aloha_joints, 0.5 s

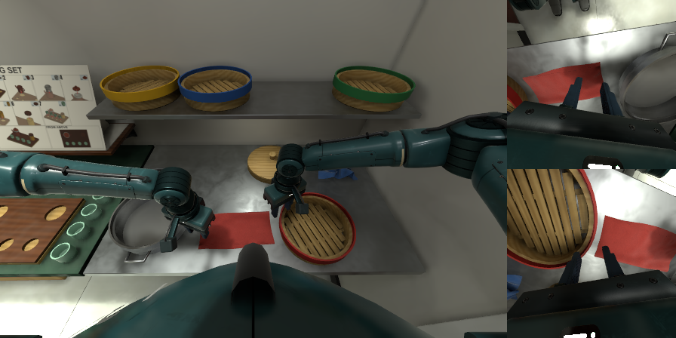R joints 86 27 -111 100 82 -68 45, 423 -86 110, 1 0 -100, -51 86 0, 40. L joints 84 45 -111 124 69 -71 63, 347 152 122, 5 -1 -100, 36 93 1, 34. Torso joints 482. Base. Head 0 46. Camera 110 0 611, 70 0 -72, 0 -100 0
[1.471, 0.777, -1.931, 2.163, 1.205, -1.247, 1.099, 0.31, 1.498, 0.465, -1.931, 1.750, 1.424, -1.194, 0.786, 0.36, 0.482, 0.000, 0.000, 0.000, -0.001, 0.800]

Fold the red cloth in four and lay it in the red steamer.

[1.451, 0.756, -1.922, 2.171, 1.162, -1.253, 1.210, 0.31, 1.517, 0.410, -1.933, 1.664, 1.473, -1.196, 0.383, 0.36, 0.482, 0.000, 0.000, 0.000, 0.002, 0.798]
